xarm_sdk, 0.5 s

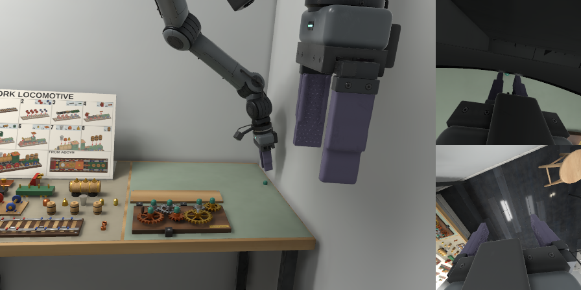R 303 -437 415, 0 0 -100, 0 -100 0, 94. L 422 524 71, 24 3 -97, 14 -99 0, 24. Base. Camera 192 -791 514, 4 96 -28, 100 -2 7
right.set_servo_cartesian([302.7, -437.4, 414.5, 180.0, 0.0, 0.0])
right.set_gripper_position(850)
left.set_servo_cartesian([422.0, 524.1, 71.3, 179.9, -13.8, 8.2])
left.set_gripper_position(216)
base.move(0.0, 0.0, 0.0)

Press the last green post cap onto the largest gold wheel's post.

right.set_servo_cartesian([302.7, -437.3, 414.5, 180.0, 0.0, 0.0])
left.set_servo_cartesian([421.1, 525.5, 53.7, 180.1, -13.8, 8.2])
